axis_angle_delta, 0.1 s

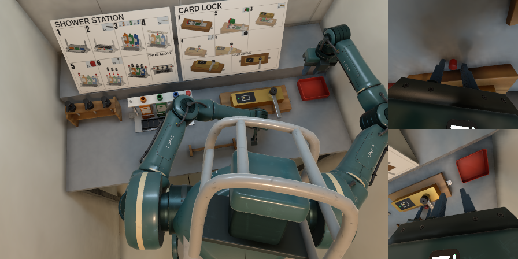R 581 -357 191, 1 0 -100, 0 -100 0, 34. L 436 -158 20, 31 -13 -94, 36 93 -1, 38. Base. Camera 8 100 1089, 35 0 -94, 0 -100 0

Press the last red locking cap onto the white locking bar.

right position: 0.0 0.0 -0.1
left position: 0.2 -0.1 -0.3; rotation: -0.44 -0.88 -0.18 0.2
base: 0.0 0.0 0.0
